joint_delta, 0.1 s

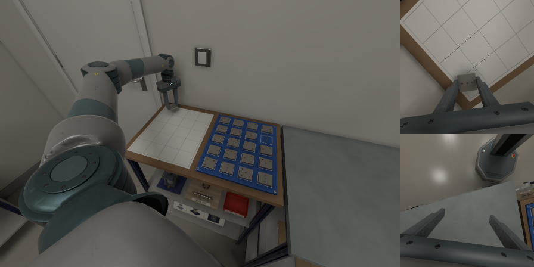R joints -30 135 30 113 123 -68 40, 519 -343 252, 0 0 -100, 0 100 0, 128. L joints 86 71 -95 61 -87 82 -107, 564 730 43, 0 0 -100, -99 11 0, 49. Torso joints 727. Base. Head 44 44. Camera 114 59 576, 51 49 -70, 69 -72 0

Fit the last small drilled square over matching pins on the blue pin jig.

L519496507579485524614491 B500500500
